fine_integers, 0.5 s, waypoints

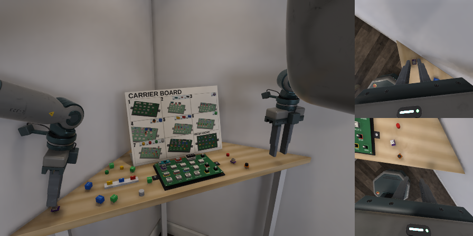R 444 -285 97, 0 0 -100, 0 -100 0, 40. L 529 460 49, 1 28 -96, 100 -5 0, 24. Base. Camera -30 287 449, 89 -33 -32, -35 -94 0
44394,-28458,9719,31393,68,-11,3957,52934,46007,4907,-21240,-20220,-2990,2389,0,0,0

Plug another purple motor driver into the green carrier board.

44363,-28467,9725,31401,68,-7,3957,52960,45802,2556,-21244,-20202,-3015,2389,0,-3,0
